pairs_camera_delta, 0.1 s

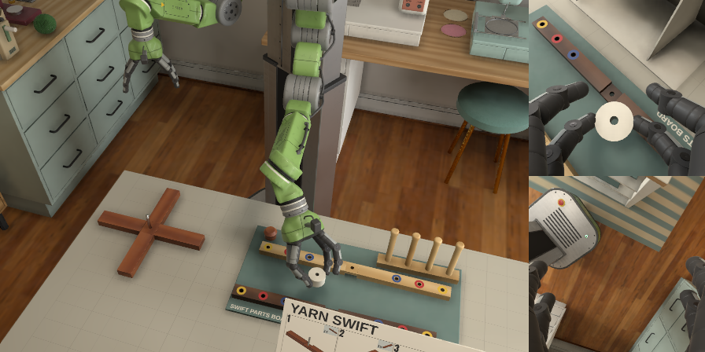R -335 -275 1584, 0 74 67, -99 12 -13, 126, tips 18 -74 147, 18 74 147, -18 74 147, -18 -74 147. L 122 223 1215, 34 94 8, -88 35 -33, 54, tips 19 35 147, 18 -35 147, -18 -27 150, -18 22 147. Base. Camera 1991, -1 -71 -71

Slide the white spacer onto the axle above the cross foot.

R: position x=+0 y=+0 z=+0 rotation rx=+0.0 ry=+0.1 rz=+0.0 | L: position x=-67 y=-11 z=+3 rotation rx=+0.0 ry=+4.9 rz=+5.0 grip=+1 thumb thumb_x=+0 thumb_y=-1 thumb_z=+0 index index_x=+0 index_y=+0 index_z=+0 middle middle_x=+0 middle_y=+9 middle_z=-2 ring ring_x=+0 ring_y=-9 ring_z=-2 | base forward=+0 left=+0 turn_left=+0.0
